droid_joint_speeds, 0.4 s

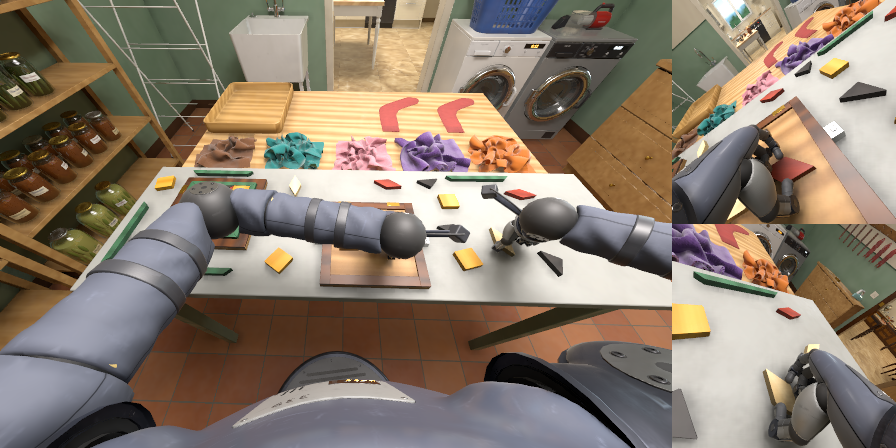R joints 37 93 -59 129 40 -79 107, 389 -471 6, 1 0 -100, 52 -85 0, 18, tips 17 23 107, 17 68 108, 6 44 74, -10 40 66, -21 39 59. L joints 76 -6 -94 102 38 -94 101, 407 -172 19, 0 -7 -100, -99 13 -1, 18, tips 17 -23 107, 17 -68 108, 6 -45 62, -10 -43 56, -22 -41 51. Torso joints 658. Camera 124 -8 501, 60 -6 -80, -11 -99 0

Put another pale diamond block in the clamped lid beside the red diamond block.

[0.04, 0.02, 0.05, 0.05, 0.07, -0.06, -0.03, 0.97, 0.000, 0.011, -0.003, 0.002, -0.009, -0.004, 0.000, 0.000, -0.008, 0.000, 0.000, -0.007, 0.001, -0.001, -0.006, 0.02, 0.04, 0.03, 0.03, 0.02, 0.01, -0.04, 0.74, -0.001, 0.020, 0.005, -0.003, -0.024, 0.004, 0.000, 0.001, 0.003, 0.000, 0.000, 0.000, -0.001, 0.001, 0.002, 0.000]
